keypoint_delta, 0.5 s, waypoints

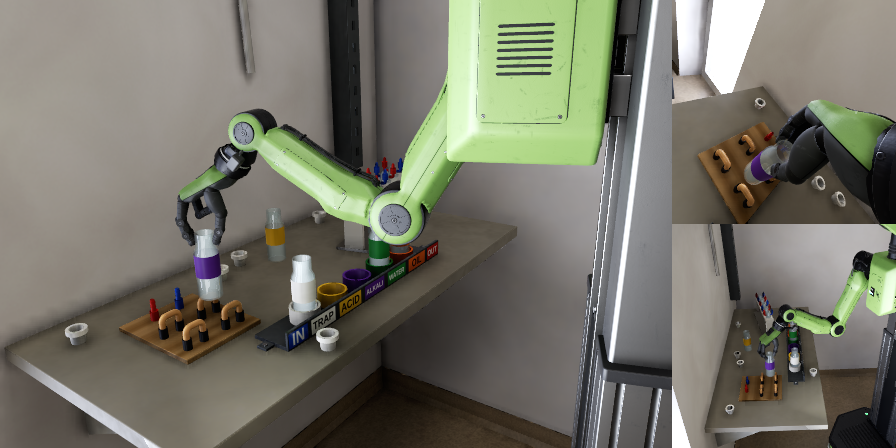R -256 372 1020, -2 100 0, -97 -2 23, 28, tips 15 24 124, 25 67 125, 7 68 125, -11 43 56. Base. Camera 1344, -1 33 94, 100 4 0

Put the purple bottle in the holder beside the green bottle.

R675513596479498487528500513t502522493i497488496m499488495r500500500 B500500500
